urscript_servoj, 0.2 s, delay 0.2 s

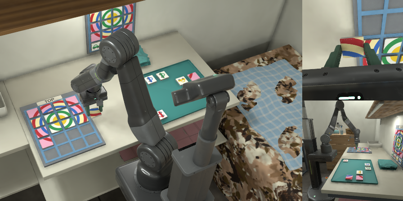R joints -23 34 105 0 42 23, 454 94 77, 0 0 -100, 0 100 0, 50. Torso joints 419. Base. Camera -678 526 1473, 57 -37 -74, -47 -88 7
servoj([-0.3981, 0.5925, 1.8273, -0.0053, 0.7244, 0.3994])
rq_move(140)
set_torso([0.419])
set_base([0.000, 0.000, 0.0000])

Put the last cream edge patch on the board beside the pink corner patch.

servoj([-0.6235, 0.6209, 1.7753, 0.0047, 0.7462, 0.6170])
rq_move(147)
